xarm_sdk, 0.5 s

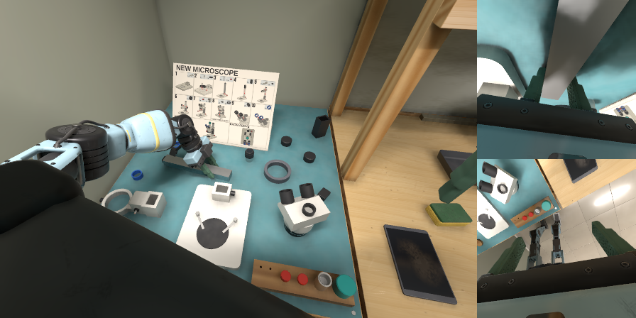R 386 -194 417, 0 0 -100, 0 -100 0, 110. L 563 349 18, 8 -46 -88, 99 14 1, 36. Base. Head 26 47. Camera 128 35 646, 61 30 -73, 43 -90 0
right.set_servo_cartesian([385.9, -194.5, 416.7, -179.8, -0.1, 0.0])
right.set_gripper_position(850)
left.set_servo_cartesian([562.6, 348.7, 18.3, 179.2, 28.1, 97.7])
left.set_gripper_position(276)
base.move(0.0, 0.0, 0.0)
head.move(25.7, 46.9)

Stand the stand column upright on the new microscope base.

right.set_servo_cartesian([385.6, -194.7, 416.7, -179.8, -0.2, 0.0])
left.set_servo_cartesian([579.0, 316.2, 76.0, 181.1, 34.4, 107.5])
left.set_gripper_position(197)
